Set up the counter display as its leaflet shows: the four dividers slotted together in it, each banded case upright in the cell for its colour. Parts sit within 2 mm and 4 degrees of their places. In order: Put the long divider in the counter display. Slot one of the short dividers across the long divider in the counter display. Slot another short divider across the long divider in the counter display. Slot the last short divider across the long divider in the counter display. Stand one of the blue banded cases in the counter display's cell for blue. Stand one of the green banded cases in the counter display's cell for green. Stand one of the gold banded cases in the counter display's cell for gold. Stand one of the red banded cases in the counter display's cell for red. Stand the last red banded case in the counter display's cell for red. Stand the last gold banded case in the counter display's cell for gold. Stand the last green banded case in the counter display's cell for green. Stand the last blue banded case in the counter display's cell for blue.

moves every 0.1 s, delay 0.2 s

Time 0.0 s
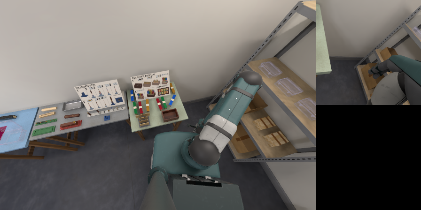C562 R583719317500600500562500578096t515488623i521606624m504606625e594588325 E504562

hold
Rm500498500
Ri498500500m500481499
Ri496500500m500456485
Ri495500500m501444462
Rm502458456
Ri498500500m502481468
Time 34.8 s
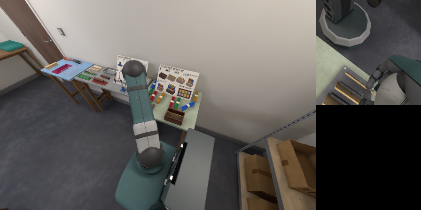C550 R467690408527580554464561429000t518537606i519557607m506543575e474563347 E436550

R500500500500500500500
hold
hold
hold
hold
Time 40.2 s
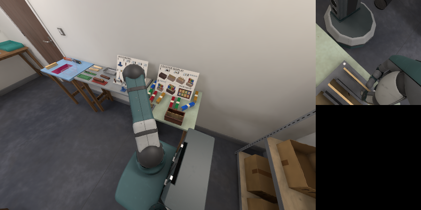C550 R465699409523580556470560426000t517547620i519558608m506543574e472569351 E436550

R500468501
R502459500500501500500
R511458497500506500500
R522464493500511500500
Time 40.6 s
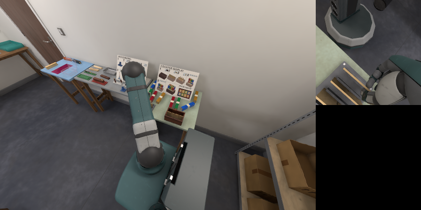C550 R465691409523580556470561426000t516547620i519559609m506543574e473564347 E436550

R536478490501518500500
R547492488501524500500
R552499486501527500500
R551500486501527501500
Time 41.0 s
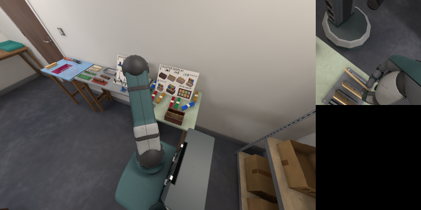C550 R474676407531579553459561432000t516547620i519559609m506543574e479554340 E436550

R550500486501527501500
R550500487501527501500
R549500488501527501500
R549500488502527501500
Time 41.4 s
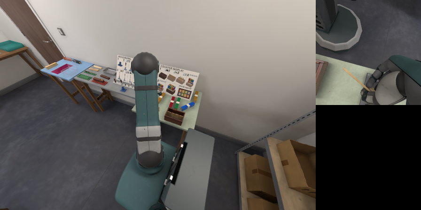C550 R498676399550579537434562457000t516547620i519559609m506543574e491551337 E436550

R549500487502528501500
R549500487501527501500
R549500488501527501500
R549500489502527501500
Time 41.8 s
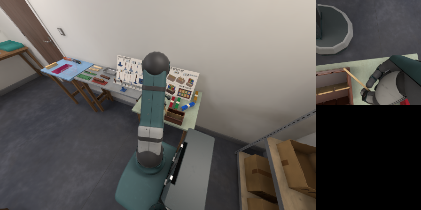C550 R516676394559578519423562484000t516547620i519559609m506543574e498550335 E436550

R548499489502527500500
R546500488501525500500
R537503490501520500500
R526505494501514500500
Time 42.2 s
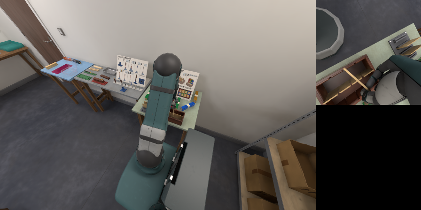C550 R539676388561579494423561520000t516547620i519559609m506543574e511551334 E436550

R513504497501507500500
R505501499
hold
R500500500500500500500
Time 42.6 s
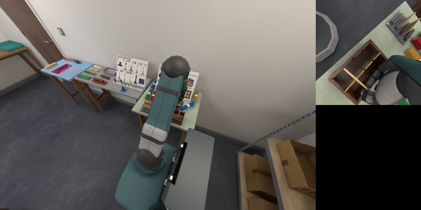C550 R548678385559579484428560533000t516547620i519559609m506543574e514553334 E436550

hold
R500504500500503500500
R501507501500505500500
R501506501
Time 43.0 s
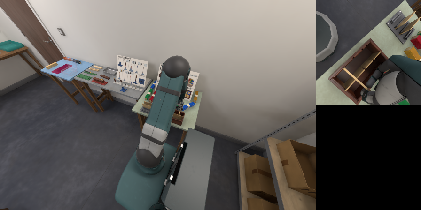C550 R548678385559579484428560534000t516547620i519559609m506543574e515553334 E436550

hold
hold
hold
R499502500
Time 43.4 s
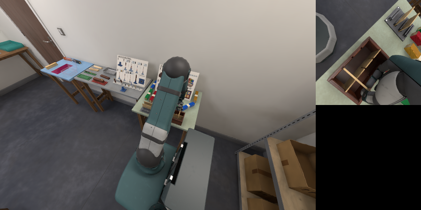C550 R549680385558579482429560537000t516547620i519559609m506543574e515554335 E436550

R499504499
R499506499
R500506500
R500506500
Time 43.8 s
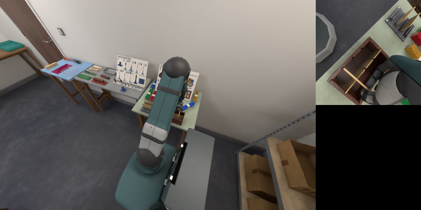C550 R548681385558579482429560537000t516547620i519559609m506543574e515554335 E436550

R500505500
R499504499
R499502498
R499502498
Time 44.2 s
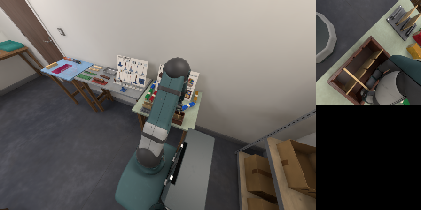C550 R548683385558579482429560537000t516547620i519559609m506543574e516556336 E436550

R500503499
R500504500
R500504500
R500503500
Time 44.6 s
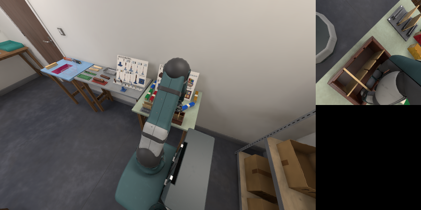C550 R548684385558579482429560537000t516547620i519559609m506543574e516556337 E436550

R500503500
hold
hold
hold
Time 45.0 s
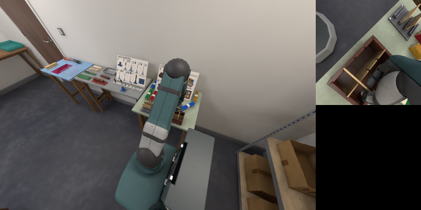C550 R548686385558579482429560537000t516547620i519559609m506543574e517557338 E436550

R500500500499500501500
R501501501498500501500
R501502502498500501500
R501502501498500501500
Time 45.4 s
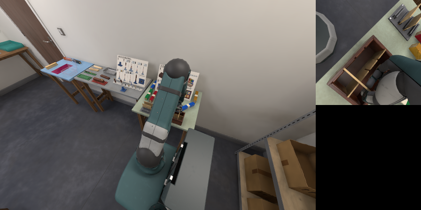C550 R548686385558580481429560536000t516547620i519559609m506543574e517557338 E436550

R501502501
R501502501498500501500
hold
R501501501498500501500
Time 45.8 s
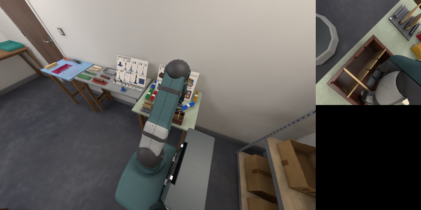C550 R549687385557580479428560535000t516547620i519559609m506543574e518559339 E436550

R501501501
R501502501498500501500
R500502501498500501500
R500503502
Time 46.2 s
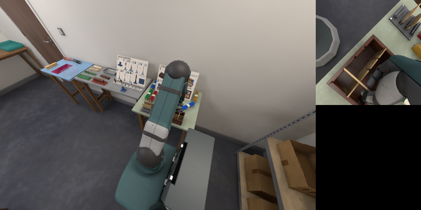C550 R549687385556580477427560533000t516547620i519559609m506543574e518560340 E436550

R501508501499500500500
R501513500
R500517500
R500518500500500500500
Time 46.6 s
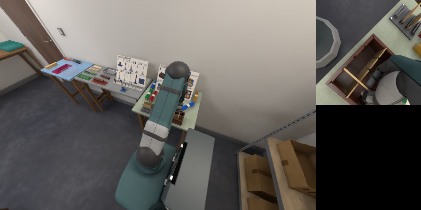C550 R549690386555580475427560532000t516547620i519559609m506543574e519563343 E436550

R500518500
R500515500
R500509500
R500503500
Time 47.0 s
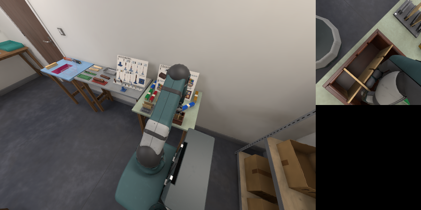C550 R549696386555580475427560532000t516547620i519559609m506543574e520567345 E436550

hold
hold
Rt502493502i500500501
Rt501493502i500500501
hold
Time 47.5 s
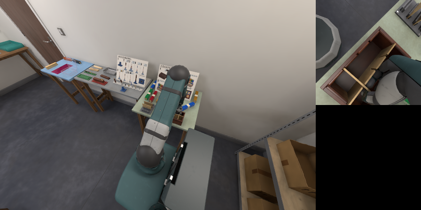C550 R549699386555580475427560532000t516547620i519558608m506543574e521568346 E436550

Rt501494501i500500499
Rt502494501i500500499
Rt502495501
Rt503497501
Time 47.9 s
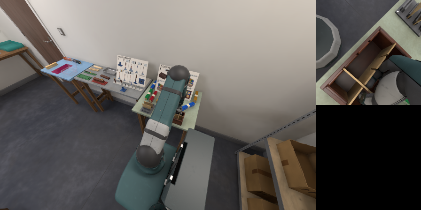C550 R549699386555580475427560532000t517540622i519558609m506543574e521568346 E436550

hold
hold
R500487500t499500500
R500475500
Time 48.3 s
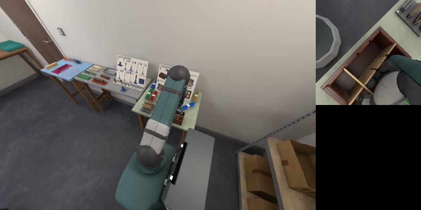C550 R549699386555580475427560532001t520535623i519558608m506543574e521568346 E436550

R500471500t498501500
R500476500
R500486500t499502499
R500495500
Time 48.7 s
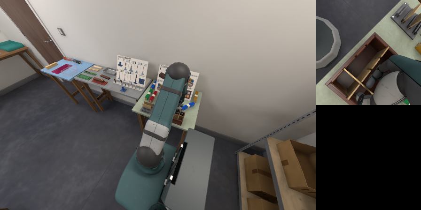C550 R549690386555580475427560532001t519535623i519558608m506543574e519563343 E436550

R500499500
hold
Rt500496499i498513501
Rt498476500i496528514
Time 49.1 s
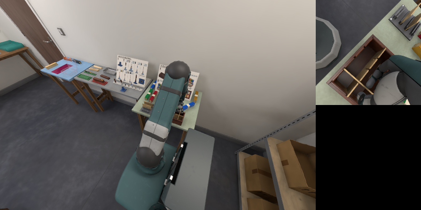C550 R549687386555580475427560532000t518537622i519558608m506543574e518561341 E436550

Rt497459503i496540517
Rt498456501i498535511
Rt500471499
Rt499487497
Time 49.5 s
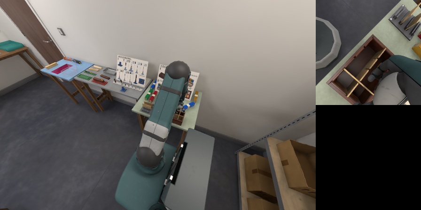C550 R549687386555580475427560532045t516508626i514594625m506543574e518561341 E436550

hold
hold
hold
hold
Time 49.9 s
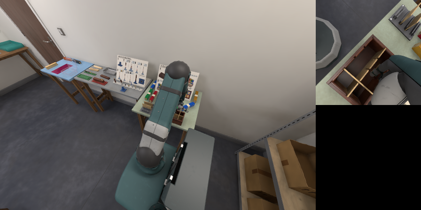C550 R549687386555580475427560532070t515488623i515604624m506543574e518561341 E436550

R487498504500493500500t500515501i500489501
R473495509500484500500t500517499i500487501
R457492513500476500500t500516496i500488499
R449491516500470500500t500512489i500489490
R443490518500466500500t500511485i501487483
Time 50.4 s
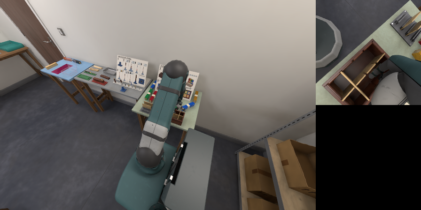C550 R542686389558580484423560520050t515502623i515592625m506543574e512559341 E436550

R441490519500465500500t501511487i501489484
R440493520500465500500t501513492i501491491
R441498520500465500500t501510497i501490498
R442504519500465500500t501512499i501488500
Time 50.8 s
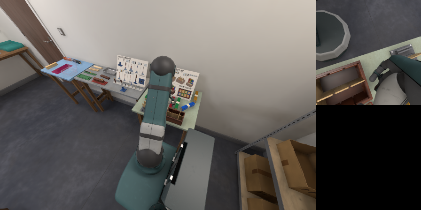C550 R518682397559580513422560482028t516517608i516577609m506543574e498556342 E436550

R443508519501467500500t501508500i502488500
R444512520501468500500i502488500
R446514519500469500500i501495500
R450513518500472500500t500505500i500495500
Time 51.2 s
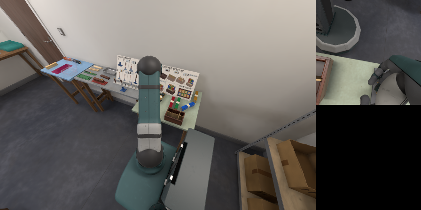C550 R496683405548580536437560451011t517528607i517565608m506543574e489558344 E436550

R456511516501476500500t500507500
R467509512501482500500t500500498i501494497m500500499
R478507508501488500500t500499500i500499500m499500500
R489503505501493500500t500501500
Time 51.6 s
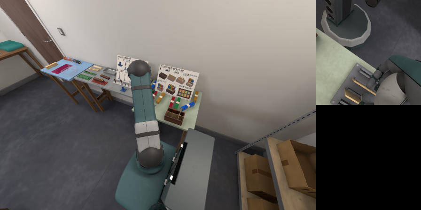C550 R475688413530580552461560430002t517534607i518558608m506543574e478564349 E436550

R496501501
R500499500500500500500t500502499i500499499
Rt501507496i502493496m501500498
R500500500t500500499i500500499m501500500
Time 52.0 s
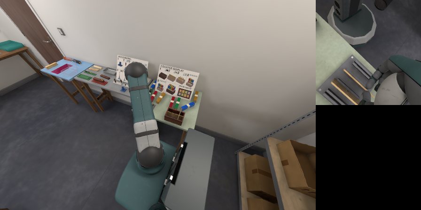C550 R468690416523580556470560426000t518535607i519557608m506543574e475567350 E436550

Rt500497508i500499500
Rt500508508m500500501
Rt500508507
Rt499506507
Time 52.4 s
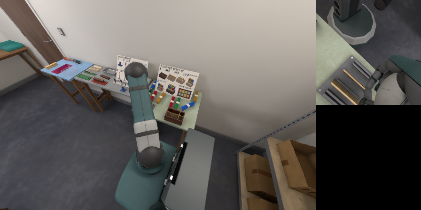C550 R468690416523580556469560426000t518537607i519554606m507543574e475567350 E436550

Rt499499507
Rt499498506
Rt499497504
Rt499497503
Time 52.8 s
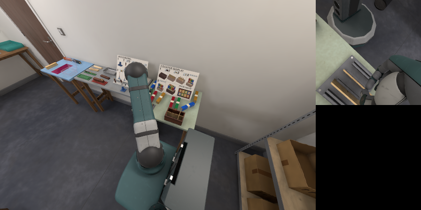C550 R468690416523580556469560426000t517542618i519554607m507543574e475567350 E436550

Rt499497503
Rt499497502
hold
Rt500498501
hold
R500502500
R499512500t500499500
R499523500500499500500
R500524502
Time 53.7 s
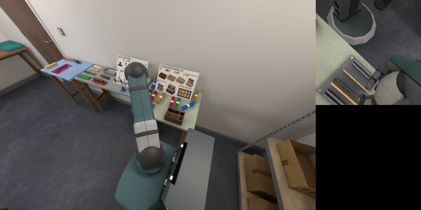C550 R468691416523580556469560426000t515535624i519554607m507543574e475568351 E436550

R501518504500500500500t501500500
R501509503
hold
hold
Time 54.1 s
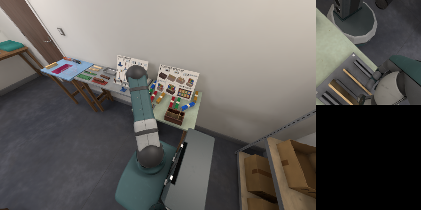C550 R468699417523580556470560426000t516534624i519554607m506543574e474573354 E436550

Rt500496500
hold
Rt502509498
Rt502510498
Rt503511497
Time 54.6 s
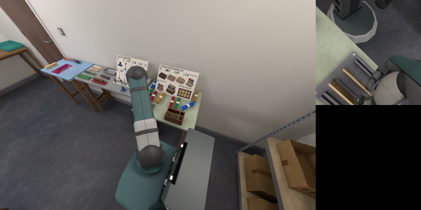C550 R468700417523580556469560426002t516532624i519554607m506543574e474573354 E436550

Rt503511496
Rt502511496
Rt503510495
Rt503511495
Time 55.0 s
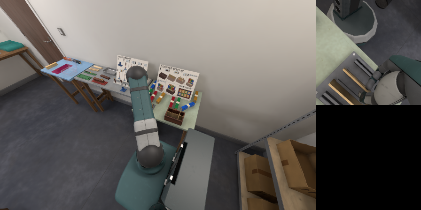C550 R468700417523580556469560426000t519543621i519554607m506543574e474573354 E436550

Rt502510495
hold
hold
R500498500
R500493500
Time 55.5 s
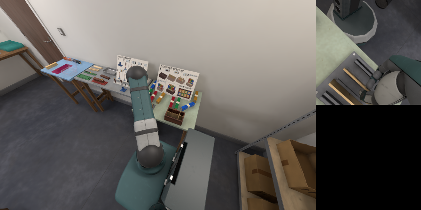C550 R468700417523580556469560426000t520545620i519555606m506543574e474573354 E436550

R500486500
R500479500
R500468501
R502459500500501500500
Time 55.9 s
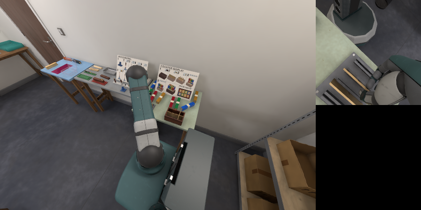C550 R468697417523580556469560426000t520545620i519556606m506543574e475571353 E436550

R510458496500506500500
R519463492501512500500
R531478488501519500500
R540492485501524500500
